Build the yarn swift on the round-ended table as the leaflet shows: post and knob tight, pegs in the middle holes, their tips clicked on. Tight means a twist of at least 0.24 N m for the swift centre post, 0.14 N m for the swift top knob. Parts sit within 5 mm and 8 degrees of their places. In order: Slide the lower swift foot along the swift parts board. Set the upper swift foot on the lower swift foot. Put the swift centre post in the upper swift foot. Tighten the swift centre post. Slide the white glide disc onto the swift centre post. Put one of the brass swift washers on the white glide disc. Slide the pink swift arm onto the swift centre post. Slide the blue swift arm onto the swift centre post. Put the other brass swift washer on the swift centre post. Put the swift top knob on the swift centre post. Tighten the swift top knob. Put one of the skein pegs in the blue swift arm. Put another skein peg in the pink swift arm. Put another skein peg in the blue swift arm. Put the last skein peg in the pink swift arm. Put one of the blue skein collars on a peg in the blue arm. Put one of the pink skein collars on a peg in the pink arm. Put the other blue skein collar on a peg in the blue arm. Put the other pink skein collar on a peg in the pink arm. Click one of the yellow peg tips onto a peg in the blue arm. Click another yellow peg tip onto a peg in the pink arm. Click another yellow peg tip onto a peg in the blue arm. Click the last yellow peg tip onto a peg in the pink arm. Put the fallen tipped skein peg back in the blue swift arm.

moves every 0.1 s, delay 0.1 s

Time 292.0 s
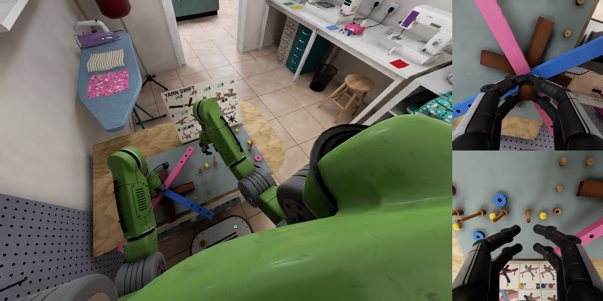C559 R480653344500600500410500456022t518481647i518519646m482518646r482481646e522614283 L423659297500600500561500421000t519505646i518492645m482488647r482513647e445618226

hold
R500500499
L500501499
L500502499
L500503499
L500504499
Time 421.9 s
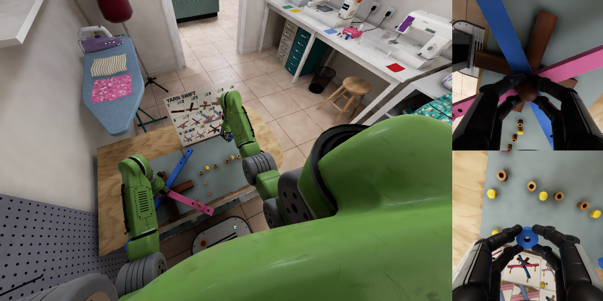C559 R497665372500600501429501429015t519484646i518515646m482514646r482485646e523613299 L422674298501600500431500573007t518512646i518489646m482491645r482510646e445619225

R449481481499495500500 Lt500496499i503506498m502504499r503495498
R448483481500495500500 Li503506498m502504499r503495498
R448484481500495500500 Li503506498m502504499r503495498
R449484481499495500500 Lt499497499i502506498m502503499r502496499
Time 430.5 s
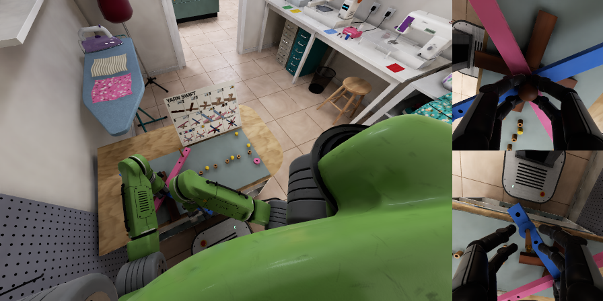C559 R468660281500600500423499436036t519474646i518526647m482526646r482474647e539620261 L422674299501600500431500573008t518512646i518489646m482490645r482510646e445619226

R512458521 Li502506498m502503499r502496499
R519474534 Li502506498m502503499r502496499
R524494542 Li502505498m502503499r502496498
R527507547501500499500 Li502505498m502503499r502496498
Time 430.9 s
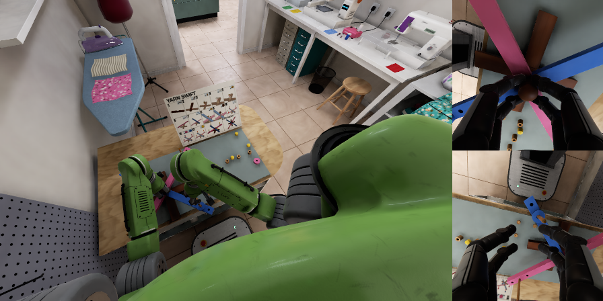C559 R475649293499600499423499436036t519474646i518526647m482526646r482474647e540611260 L421674299501600500431500573008t518512647i518489646m482490645r482510646e445619226

R527512548 Li502505498m502502499r502496498
R527513548 Li502505498m502503499r502496499
R527514547 Li502505498m502503499r502496499
R528514547 Li502505498m502503499r502496499
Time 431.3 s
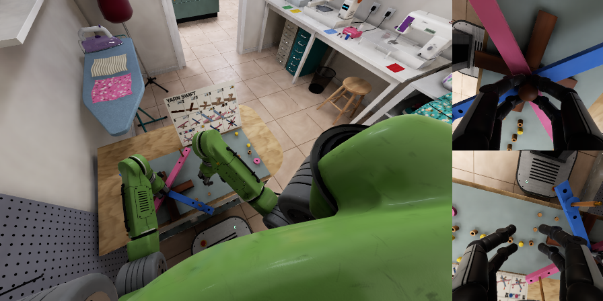C559 R486654313500600499423499436036t519474646i518526647m482526646r482474647e538613261 L421674299501600500431500573008t518512647i518489646m482490645r482510646e445619226

R530515546 Li502505498m502503499r502496498
R533515544 Li502505498m502502499r502496498
R535515541 Li502505498m502502499r502496499
R538515538e498504511 Li502505498m502502499r502497499
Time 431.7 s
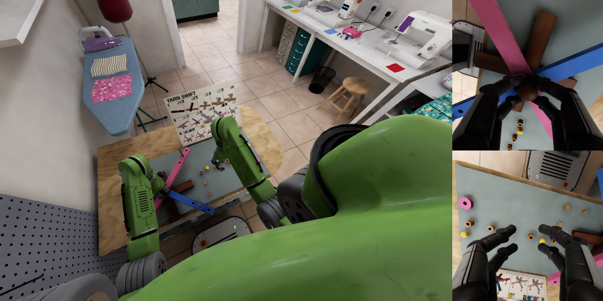C559 R499660332500600499423499436036t519474646i518526647m482526646r482474647e534615266 L421674299501600500431500573008t518512647i518489646m482490645r482510646e445619226

R542516534e500503510 Li502505498m502503499r502496499
R546517528e502503507 Li502505498m502503499r502496499
R549517521 Li502505498m502503499r502496499
R551518515 Li502505498m502503499r502497498
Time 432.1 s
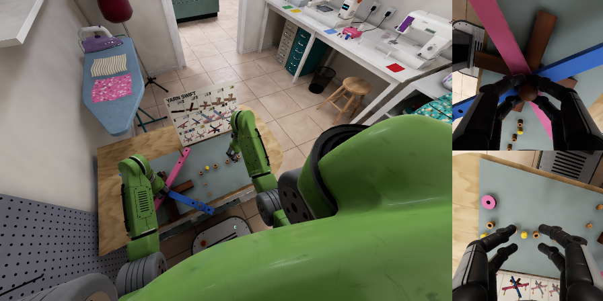C559 R517667344499600499423499436036t519474646i518526647m482526646r482474647e535616270 L421673299501600500431500573008t518512646i518489646m482490645r482510647e445619226

R552519510 Li502505498m502502499r502497498
R549523507 Li502505498m502502499r502497498
R544526506 Li502505498m502503499r502496499
R532526504 Li502506498m502503499r502495499
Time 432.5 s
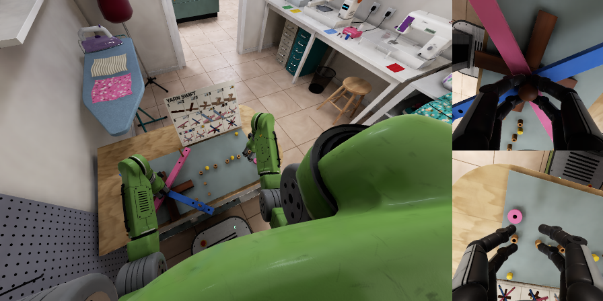C559 R537676348499600499423499436036t519474646i518526647m482526646r482474647e537619271 L421674299501600500431500573008t518512647i518489646m482490645r482510646e445619226

R518523502 Li502506498m502504499r502495499
R508516500 Li502506498m502503499r502495498
R503508499 Li502506498m502503499r502496498
R501502500501500500500 Li502505498m502503499r502496498
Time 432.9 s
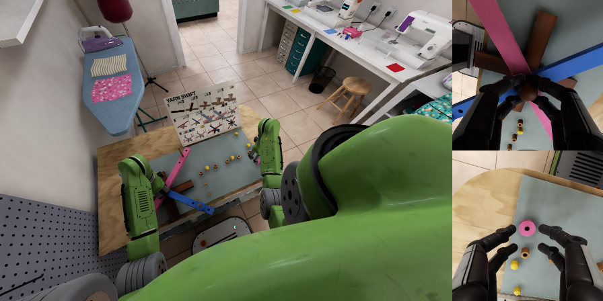C559 R542683348500600500423500436036t519474646i518526647m482526646r482474647e537621272 L421674299501600500431500573008t518512647i518489646m482490645r482510646e445619226

R500501500501500500500 Li502505498m502502499r502497499
Li502505498m502502499r502497499
Li502505498m502502499r502497499
R501499499 Li502505498m502502499r502496499
R501507498 Li502505498m502503499r502496499
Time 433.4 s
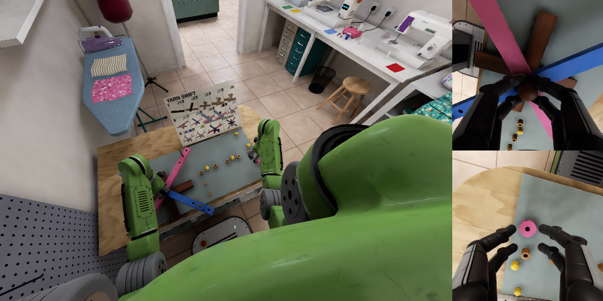C559 R542684349500600500423500436036t519474646i518526647m482526646r482474647e537622272 L421674299501600500431500573008t518512647i518489646m482490645r482510646e445619226

R501518498 Li502505498m502503499r502496498
R501522498 Li502505498m502503499r502496498
R500519499 Li502505498m502503499r502496498
R500513499 Li502506498m502503499r502496499
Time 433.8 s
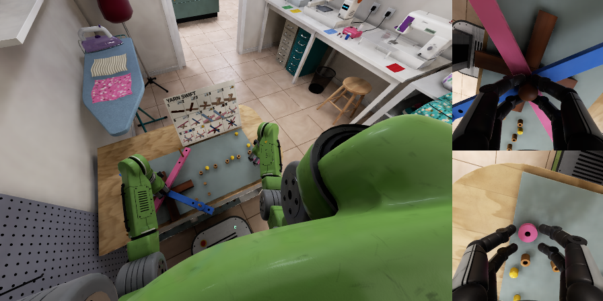C559 R542691348500600500423500436036t519474646i518526647m482526646r482474647e537624271 L421674299501600500431500573008t518512647i518489646m482490645r482510646e445619226

R500507499 Li502506498m502503499r502496499
Li502506498m502504499r502495499
Li502506498m502504499r502495498
Li502506498m502503499r502496498
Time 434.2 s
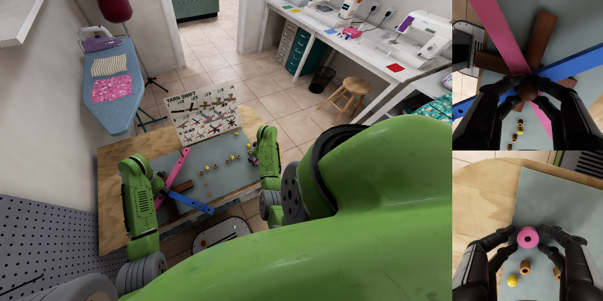C559 R542693348500600500423500436036t519474646i518526647m482526646r482474647e537625271 L421674299501600500431500573008t518512647i518489646m482490645r482510646e445619226

Li502505498m502502499r502496498
Rt499501500i500499500r500502500 Li502505498m502502499r502497498
Rt499505500i500495500m500496500r500506500 Li502505498m502502499r502497499
Li502505498m502502499r502496499
Rt500505500i500495500m500496500r500506500 Li502506498m502503499r502496499
Rt500505500i500495500m500496500r500506500 Li502506498m502503499r502495499
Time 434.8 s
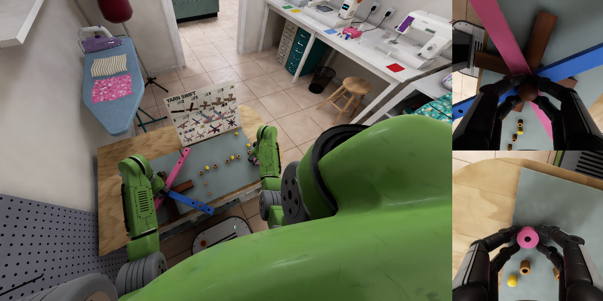C559 R542693348500600500423500436026t518479646i518521647m482522646r482480647e537625271 L421674299501600500431500573008t518512647i518489646m482490645r482510646e445619226

Rt500504500i500495500m500496500r500506500 Li502506498m502503499r502496498
Rt500504500i500495500m500496500r500506500 Li502506498m502503499r502496498
Rt500505500i500499500m500496500r500501499 Li502505498m502503499r502496498
Rt500501500i500498499m500499500r500503499 Li502505498m502503499r502496499
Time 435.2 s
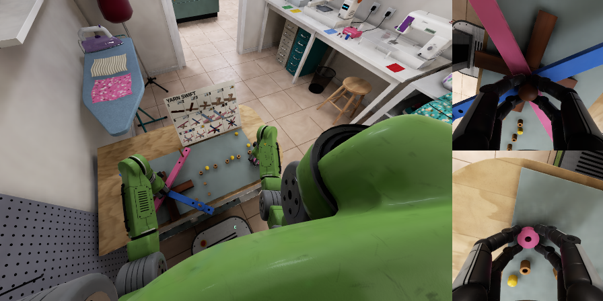C559 R542693348500600500423500436018t518484647i518518647m482519647r482484647e537625271 L421674299501600500431500573008t518512647i518489646m482490645r482510646e445619226

R500500499t500504498i500491497m500493498r500509497 Li502506498m502503499r502496499
Rt500508496i500484494m500487495r500516494 Li502506498m502503499r502496499
Rt500511496i500482493m500483494r500518493 Li502505498m502503499r502496498
Rm500485494 Li502505498m502503499r502496498
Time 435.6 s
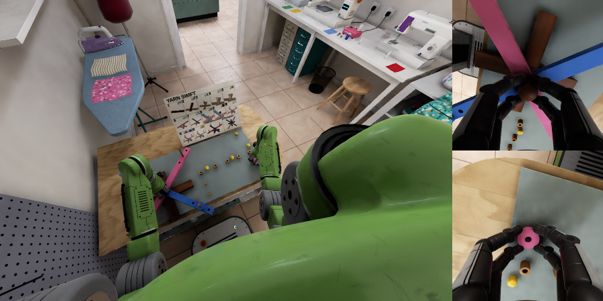C559 R542694348500600500423500436015t519485646i518516646m482516646r482486646e537625271 L421673299501600500431500573008t518512647i518489646m482490645r482510647e445619226

Rt500509496 Li502505498m502502499r502496498
Rm500487495 Li502505498m502503499r502496499
Ri500484494 Li502506498m502503499r502496499
R500498499 Li502506498m502503499r502496499
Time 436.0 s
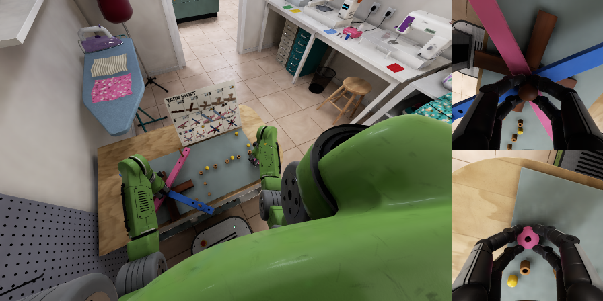C559 R542693348500600500423500436014t519486646i518516646m482516646r482486646e537625271 L421674299501600500431500573008t518512647i518489646m482490645r482510646e445619226

R500487499 Li502506498m502503499r502496498
R498474499500499500500 Li502505498m502503499r502496498
R492460500500498500500 Li502505498m502503499r502496498
R485453500500497500500 Li502505498m502503499r502496499
